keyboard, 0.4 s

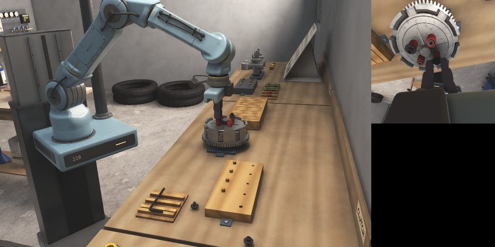R 86 347 1007, 0 100 0, -38 0 -92, 14. Base. Camera 460, -2 35 94, 100 5 0

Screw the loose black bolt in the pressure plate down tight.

> a5 q48
